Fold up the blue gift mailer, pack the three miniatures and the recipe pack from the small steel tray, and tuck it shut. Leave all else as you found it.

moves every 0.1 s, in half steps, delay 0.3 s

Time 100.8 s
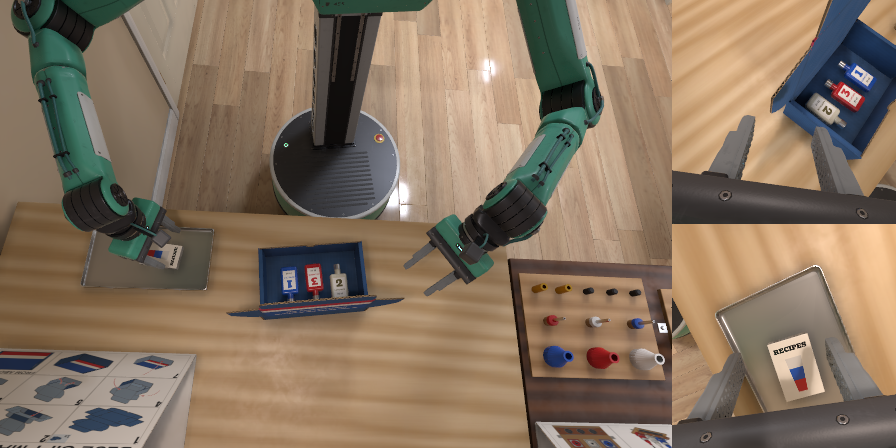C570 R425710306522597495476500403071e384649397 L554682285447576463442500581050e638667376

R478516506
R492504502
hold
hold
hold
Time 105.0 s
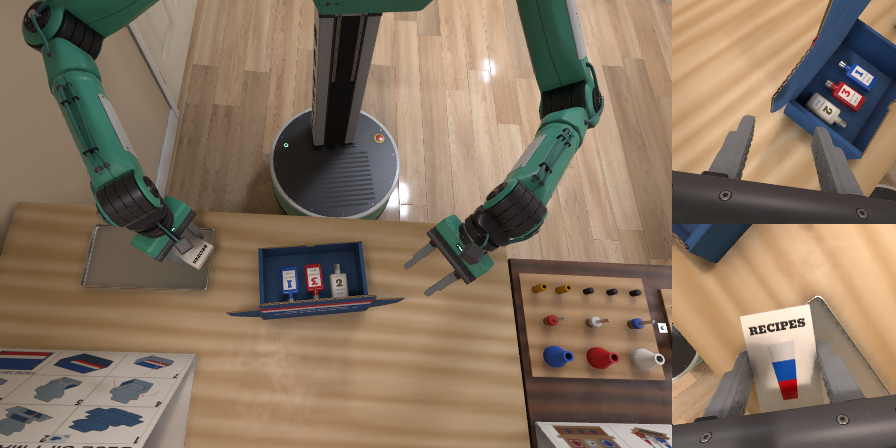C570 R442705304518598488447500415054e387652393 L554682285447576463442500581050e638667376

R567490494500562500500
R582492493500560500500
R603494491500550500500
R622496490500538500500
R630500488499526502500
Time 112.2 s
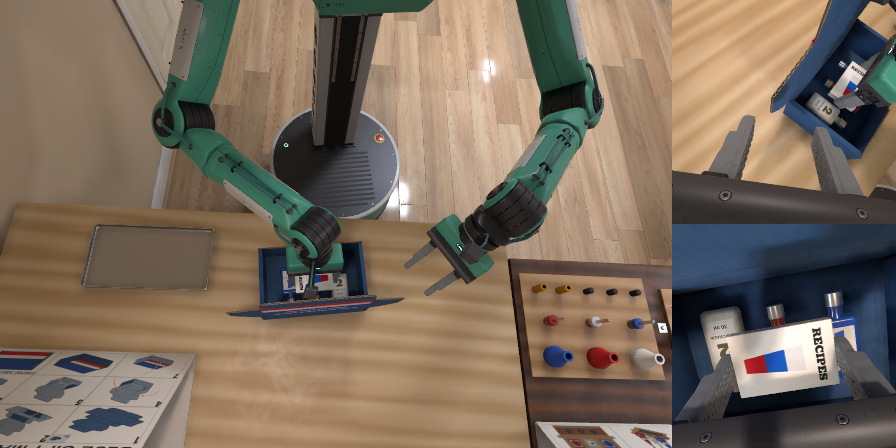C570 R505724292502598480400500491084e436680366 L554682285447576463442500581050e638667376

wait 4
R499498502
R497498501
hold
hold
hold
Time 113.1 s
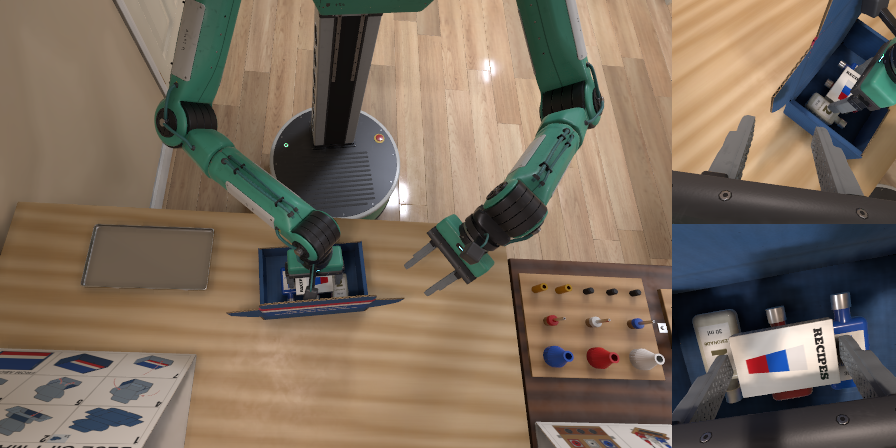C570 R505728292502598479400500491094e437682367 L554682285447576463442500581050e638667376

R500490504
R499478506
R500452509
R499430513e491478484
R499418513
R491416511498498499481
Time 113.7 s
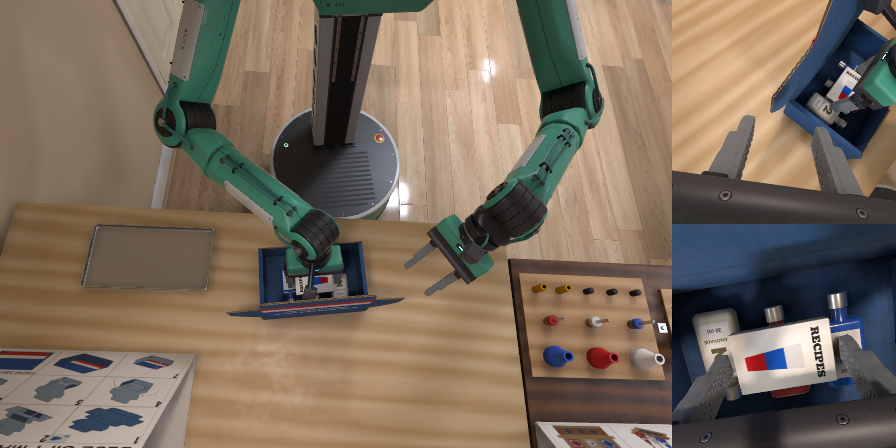C570 R505726292502598479400500491094e436681367 L554682285447576463442500581050e638667376

R470422504490488497500
R444434501483476493466
R420444497476466489500
R405450493474460485495
R403452490474454485500
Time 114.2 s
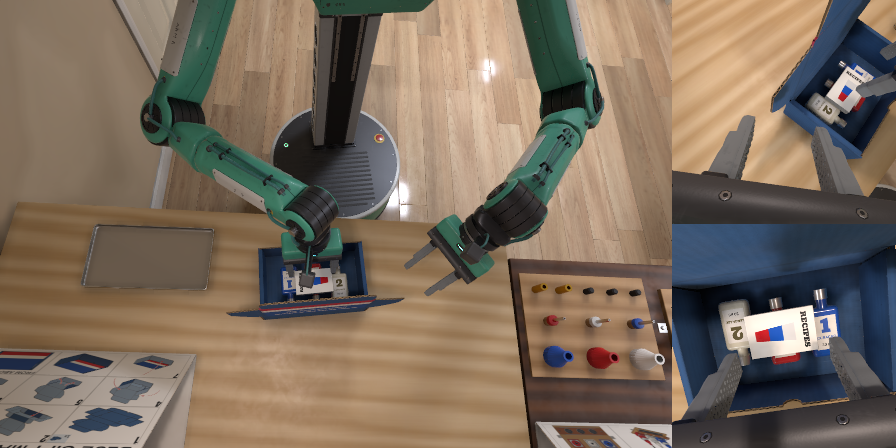C570 R503706294504597476401501487075e431676365 L555682285447576463442500581050e638667376

R409452486478450486500
R420454476480448487500
R428458465482448488500
R437462456482446488500
R444466448483446489500
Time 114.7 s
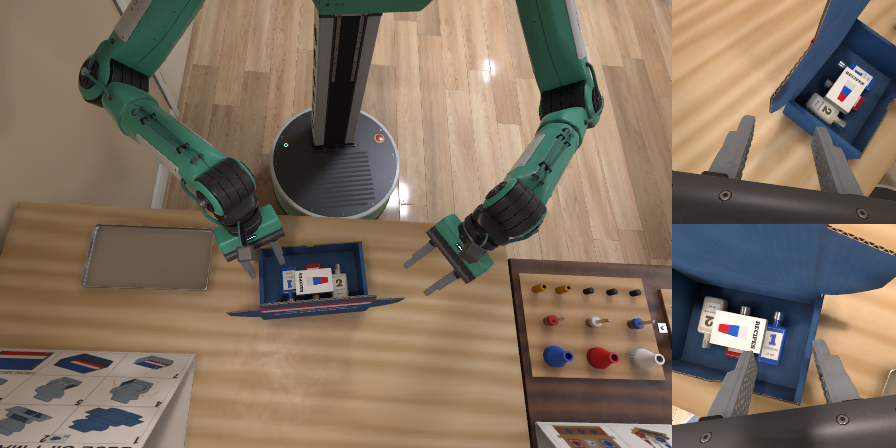C570 R479693292527588461413505450050e403666380 L554682285447576463442500581050e638667376

R455476452486452492500
R468484462491460495500
R482488474493472496500
R493490484496484498500
R497494496498492499500
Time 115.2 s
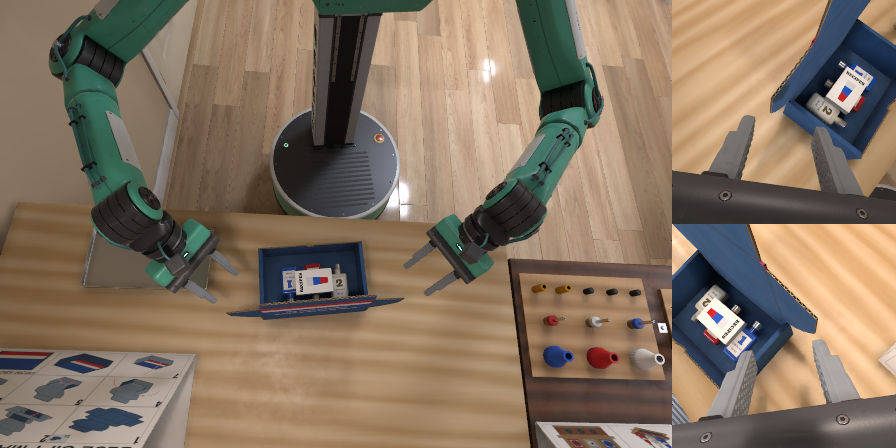C570 R462684280553579468446502416050e397659382 L554682285447576463442500581050e638667376

hold
R501498503
hold
hold
hold
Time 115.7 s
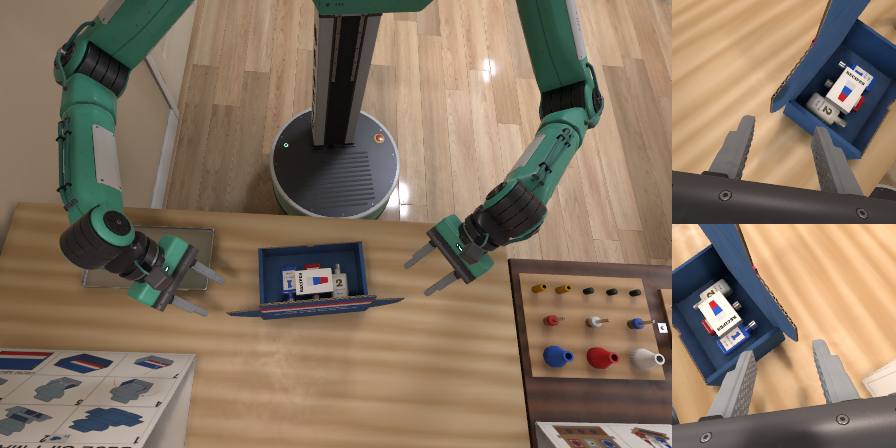C570 R459682276559576474459500409050e399659378 L554682285447576463442500581050e638667376

hold
R504498502
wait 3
R512510500 L491510495
R523524495 L483524486
R531538490502500501500 L477536480
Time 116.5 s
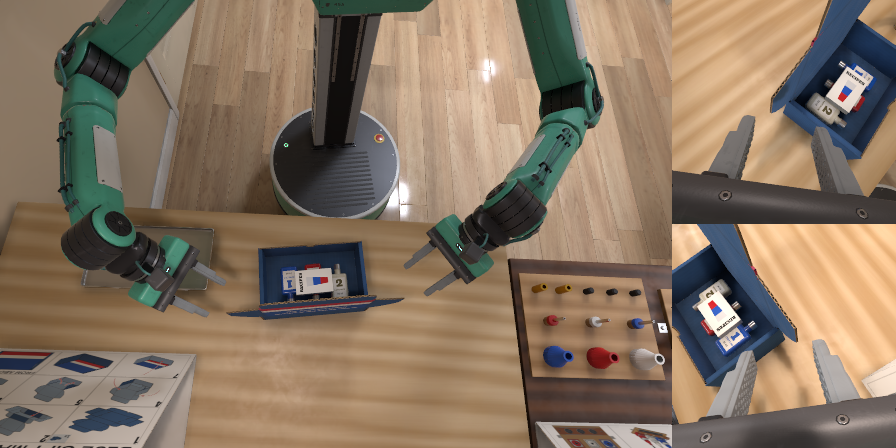C570 R460683276559576473459500409050e400659378 L554682285447576463442500581050e638667376

R533540486 L475540479502500501500
R534538489 L473542483
R533534493499502502480 L473536487500498500480
R523520504499510502500 L478520499498492499500
R515504518498518499464 L486506513498484499464
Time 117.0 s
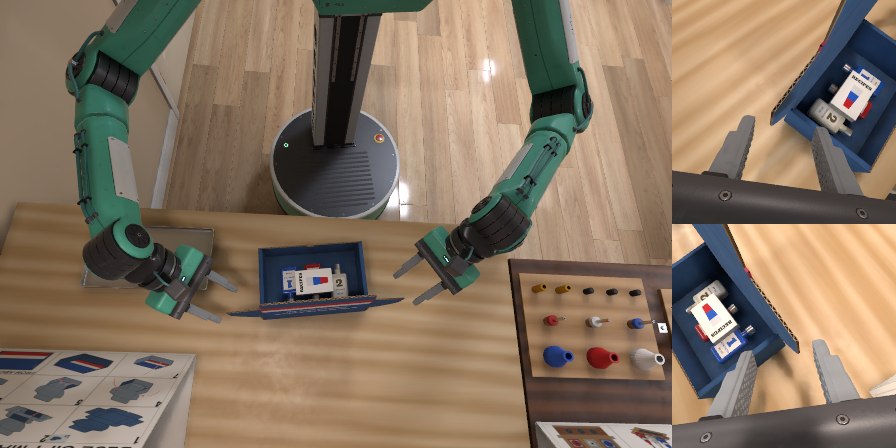C570 R465690273559577474459501409050e404662375 L549689281447577463442499582050e632669374

R512496525498520499500 L488498521500480500500
R513498526500520500493 L486496525500478500493
R515498522500518500493 L482496520499480502493
R511500517500516500500e490498510 L488500514500484500500
L491500511500492500495
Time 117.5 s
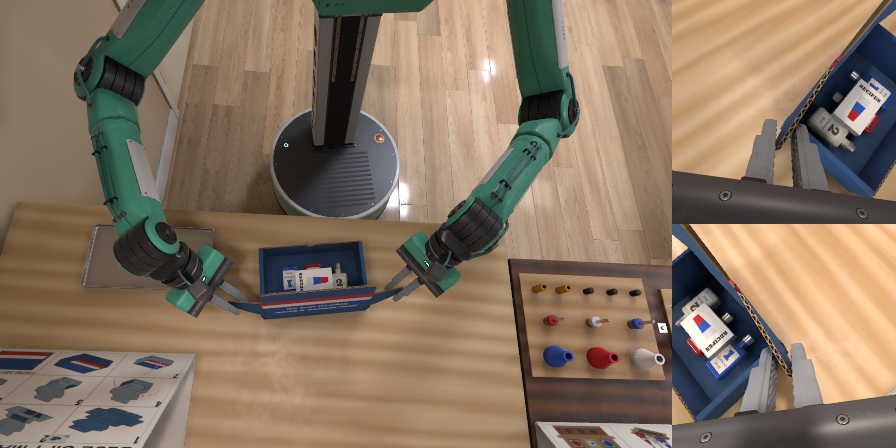C570 R470695274555577468449500414014e404665378 L544695281451577459435499576014e628672375

R506498506500504500495 L496498507
hold
R503498504500500500500
R503498504500502500500 L501498503499496502500
R507498508500520500500 L494498506501478503500
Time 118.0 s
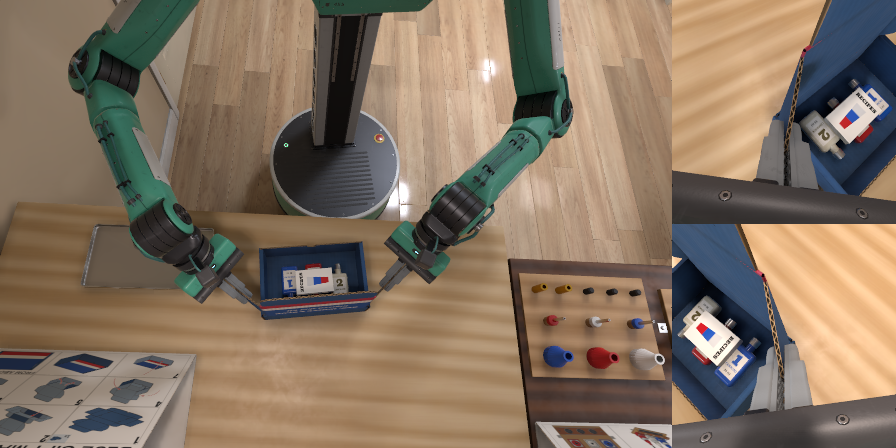C570 R472695278552577462440500420003e402665381 L541695284456577453427500568002e627674376

R513498514500538500500 L490498510502460501500
R515498515500548500500 L486498513500452500500
R517498514500548500500 L484498512500452500500
R518498512500548500500 L484498509499452502500
R519498511500548500500 L483498506499452502500
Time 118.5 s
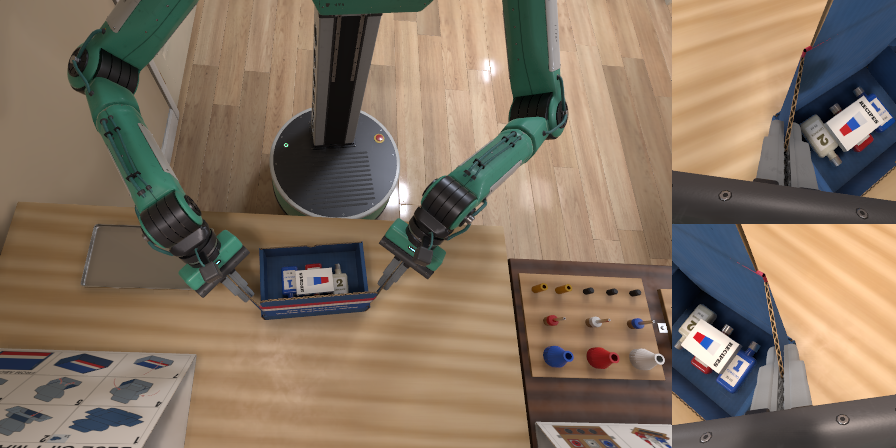C570 R473695279545577455429500429002e401666383 L540695285464577447417500556002e624676377

R521498512497548501500 L483498506497452501500
R521500512494546499500 L482500508495452502500
R520502513490546497500 L483502511490454501500e441510499
R518504517484544496500 L482504515486456501500e447512505
R517510523474536493500 L485510519476464503500e461522517
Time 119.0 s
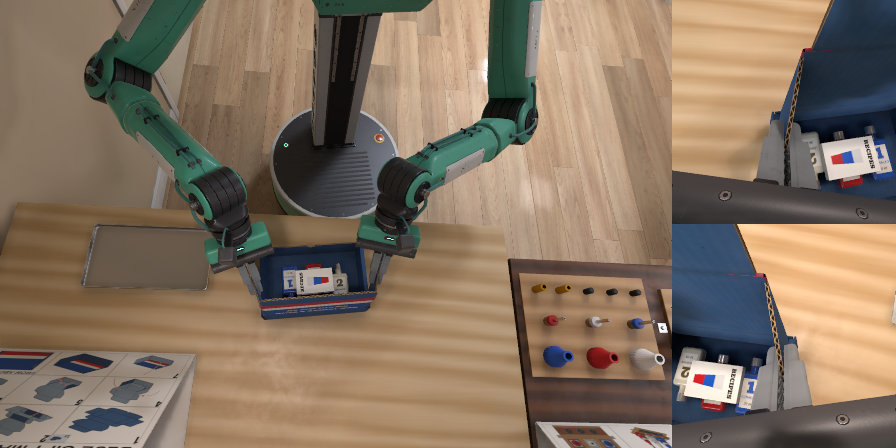C570 R477695281520577439405500468002e406673383 L536695287491576436401500514002e610681377

R512516527464526491500 L488516525464472503500e479532530
R509522530456514492500 L491522529456484501500e502536538
R504526530453506494500 L494526531454494497500e514534540
R502528529450500495500 L498528529452500496500e522530539
R499530527452498496500 L499530527453502494500e522526535
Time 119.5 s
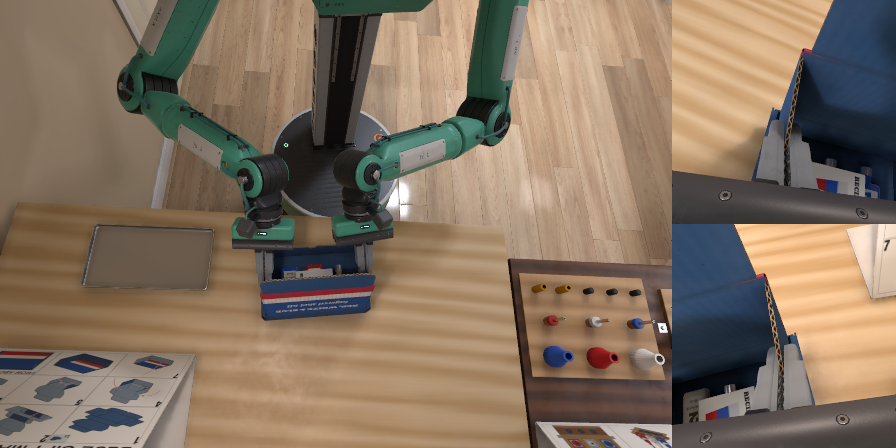C570 R480697286499563422400503503002e414685389 L531697290515563424402497478002e599687380

R499532522455494498500 L499532522454506493500e521520528
R498530520461492501500 L503530520460510489516e523514520
R499518513476494503500 L506518515475510491500
R502508508 L509506512490508492500
L506496522
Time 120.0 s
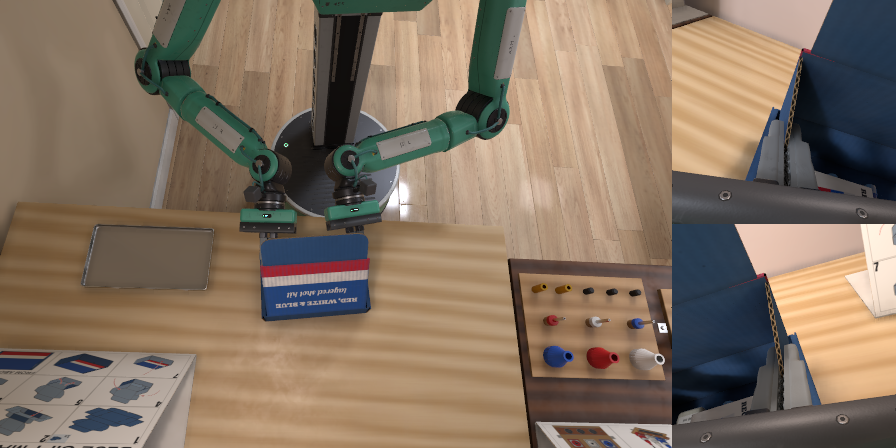C570 R480705292500525403400508502002e416696412 L531705297518525405403492479002e604694390

R502500501 L502494538501502498500
L503484557505504498500
R502500501500500500500 L509474567513508501510e540502518
L529458564529512505500e560492511
L542444553544518504516e572478499
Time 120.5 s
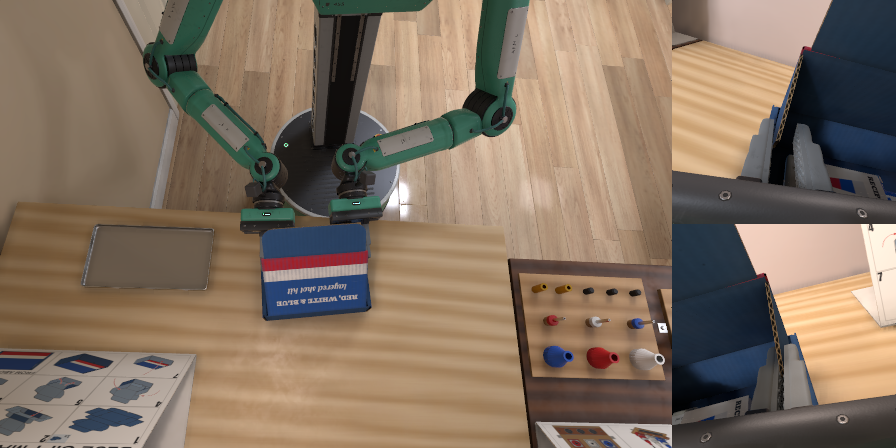C570 R480707294502514401400507499002e417698418 L531707302513514402401495486018e609696393

L546432532556530490500e576452469
L542424514562542475513e569422438
L534424501560554462500e560400417
L524428497559566455515
L509432489555572458500
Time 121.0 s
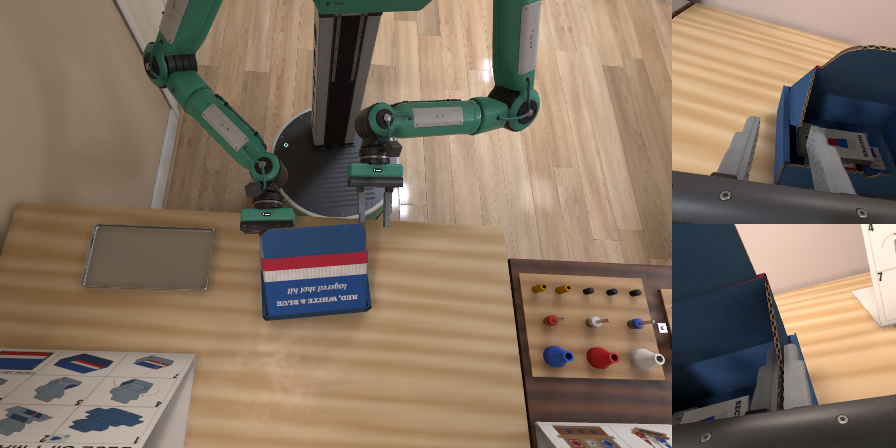C570 R480708294502514401400507499002e417698418 L538696317500543410400499500042e625692394

L492432477553576463512
L469438460548578472500
L452446446543576480509
L441460438540572486500
L434476438538564489509
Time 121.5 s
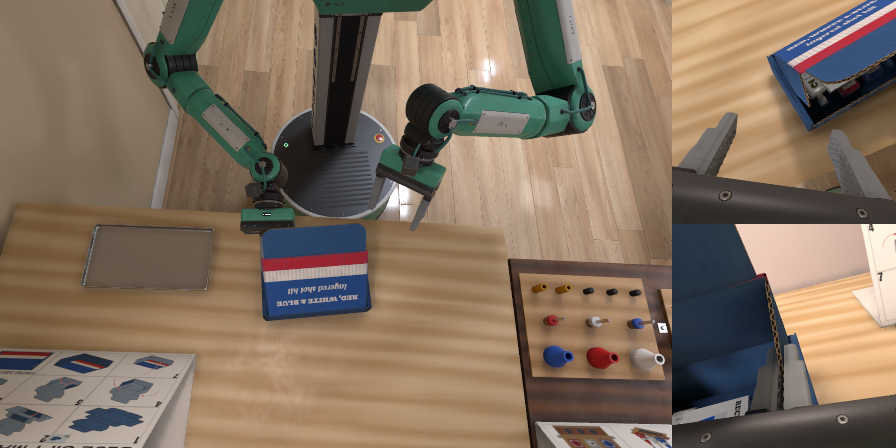C570 R480708294502514401400507499002e417698418 L543678314482584449422519559082e633664372

L430494441533556493500
L430512445529546493500
L436528458521534495500
L444538473513522498500
L458550497505510498500
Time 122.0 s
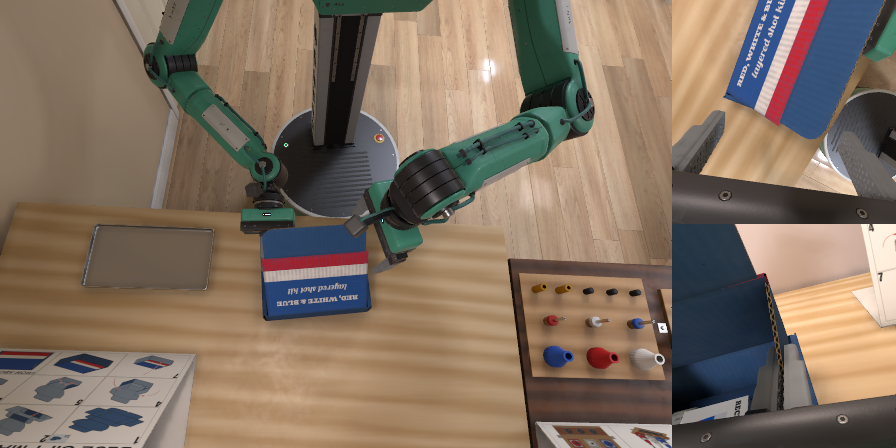C570 R480708294502514401400507499002e417698418 L527670298477597497473497596100e609643355

L471556516
L485560526
L495558529
L499560522
L500562512498498499480
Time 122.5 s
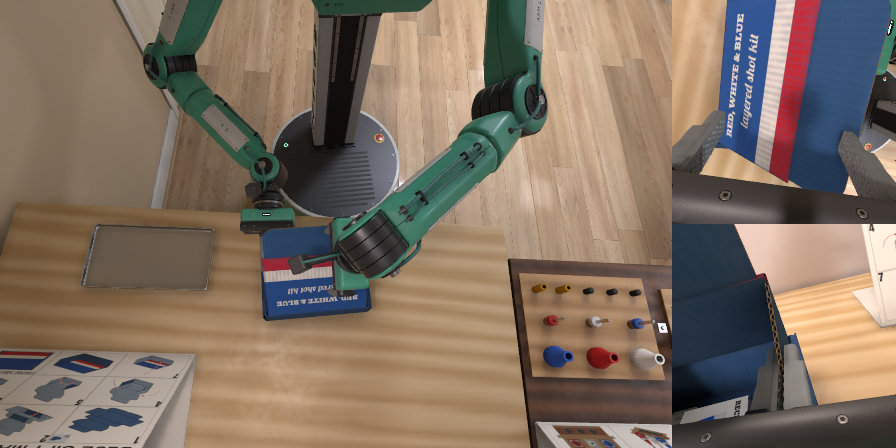C570 R480708294503514401400507498002e417698418 L513681293481597513491485598100e587640353

L500554504496500500500
L502544501491500500471
L502532501487498499500
L503520499483498498490
L503518495482498499490
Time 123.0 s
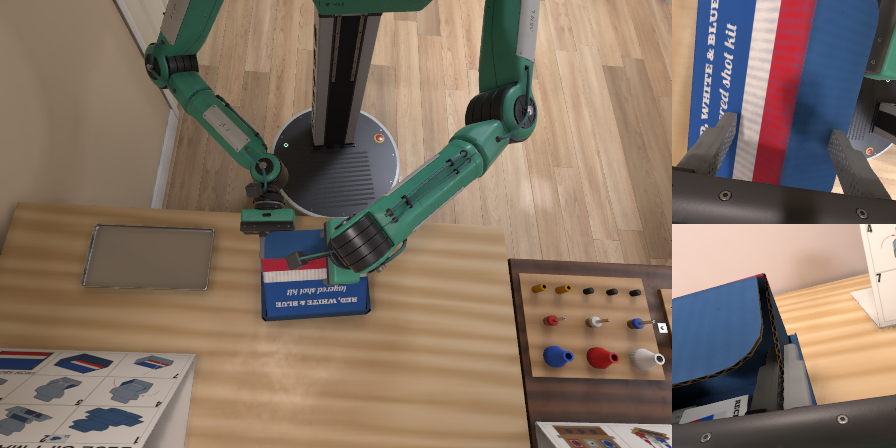C570 R480708293502513401400506499002e418699418 L512695297481597513491485599081e588649355

L502516492482500499500e515504502
L502516492487500499500
hold
L503514495496498500500
hold
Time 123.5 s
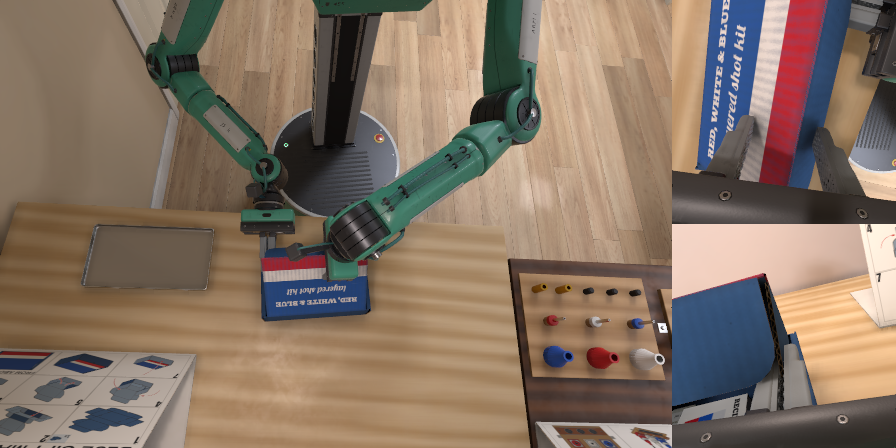C570 R480708294502513401400506499002e418699418 L512697296482598500491498600052e592651356

L505514496496498500490
L504512493491502500500
R504494505 L504510493484504500500
hold
hold
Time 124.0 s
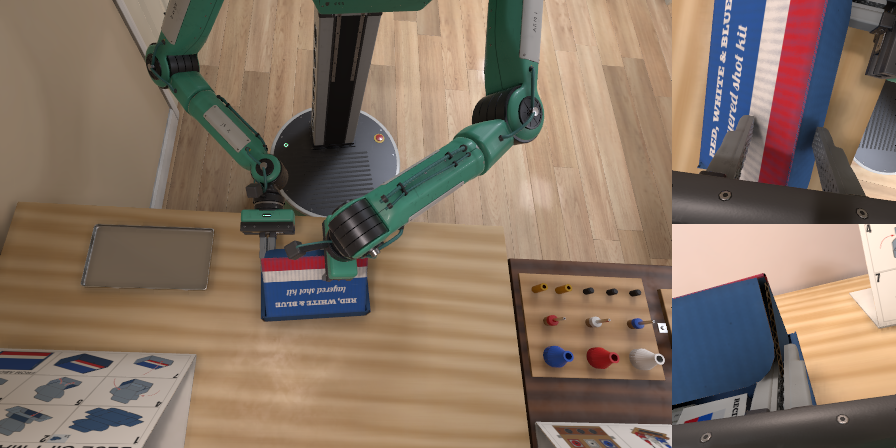C570 R480708293501513401400506500002e418699418 L512698296483598499491500600052e593651356

hold
R500494504501496498516
R496494507502498501500
R496492523501498503500
R498486540500496500500 L501514498
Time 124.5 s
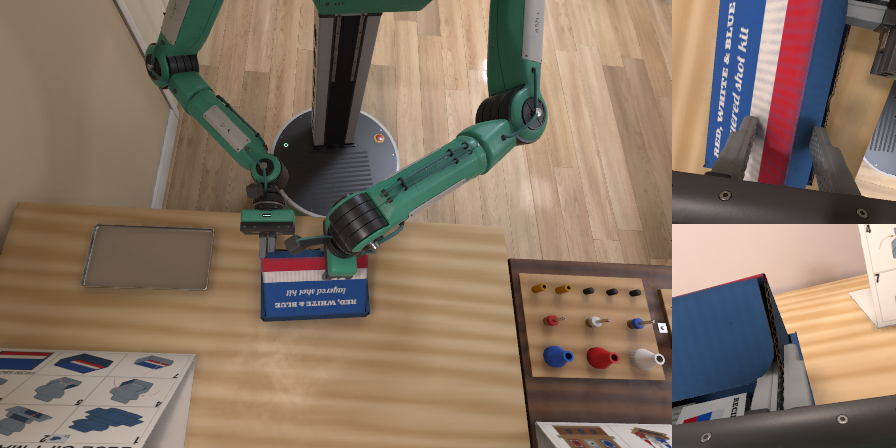C570 R479708293501514401400505500002e418699418 L512697296482598493494505600048e594651356

R484484550502492501500
R464488553504492500511 L502514501496500500500
R437490552512492495500 L502518505489500499500
R418486553521494491519e394404526 L500520512482498499500
R409476553528496490500e381372512 L503520515478498499500
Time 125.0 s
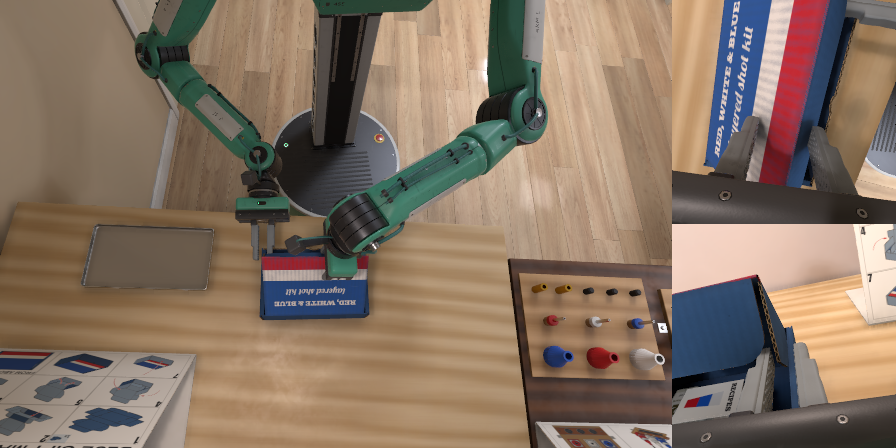C570 R476707301504515401400503496028e413696423 L512698295483598493494506600045e594651356

R412466552532498492517e384348500 L503520515478498499500
R420460549532498495500 L503520515478500499500
R430456544531498497504 L502520513478500499500
R451464530524498497500 L502522513478500499500
R474476518516498500500 L501522510475500500500
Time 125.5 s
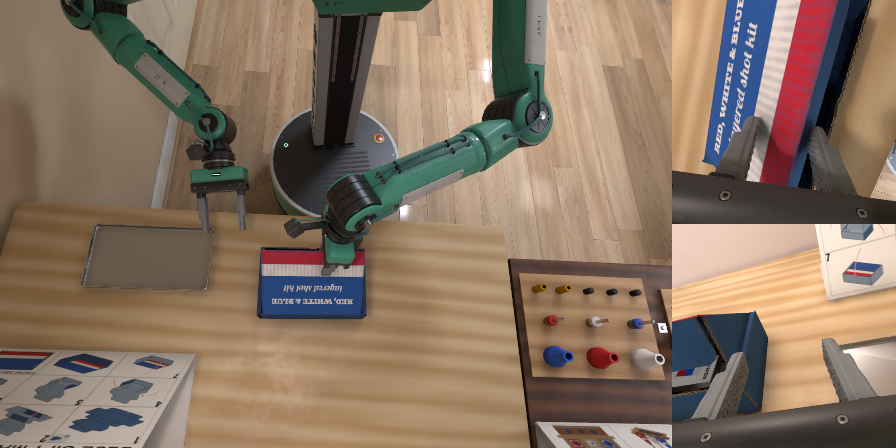C570 R455701315511536407401512493066e386668429 L511702298484596476494523597044e600655358

R489490508 L502522508475498500500
L501522510480498498512
L501520514496500500500
L500514521511500501522
L501514528524500502500
